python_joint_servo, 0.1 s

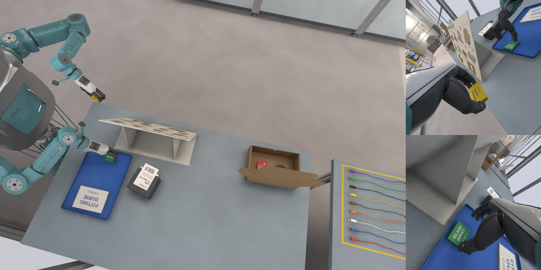R joints 62 20 -58 96 25 -91 57, 569 -85 927, 0 0 -100, 100 -3 0, 72, tips 15 3 124, 21 90 126, 4 91 125. L joints 86 55 -75 138 54 -86 70, 428 168 1015, 1 0 -100, -98 19 -1, 45, tips 15 -17 124, 22 -76 125, 4 -77 125. Torso joints 301. Base. Camera 1099 -339 2056, -7 39 -92, 97 24 3
right.servo_j([1.087, 0.346, -1.004, 1.682, 0.436, -1.580, 1.000])
right.gripper.move(0.072)
right.move_thumb(0.015, 0.003, 0.124)
right.move_index(0.021, 0.090, 0.126)
right.move_middle(0.004, 0.091, 0.125)
left.servo_j([1.497, 0.955, -1.307, 2.407, 0.943, -1.502, 1.219])
left.gripper.move(0.045)
left.move_thumb(0.015, -0.017, 0.124)
left.move_index(0.022, -0.076, 0.125)
left.move_middle(0.004, -0.077, 0.125)
torso.move(0.301)
base.move(0.000, 0.000, 0.000)

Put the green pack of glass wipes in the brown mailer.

right.servo_j([1.087, 0.347, -1.003, 1.684, 0.437, -1.580, 1.000])
right.gripper.move(0.073)
right.move_middle(0.004, 0.090, 0.125)
left.servo_j([1.498, 0.964, -1.304, 2.407, 0.952, -1.506, 1.218])
left.gripper.move(0.030)
left.move_thumb(0.016, -0.033, 0.121)
left.move_index(0.021, -0.067, 0.124)
left.move_middle(0.004, -0.071, 0.124)
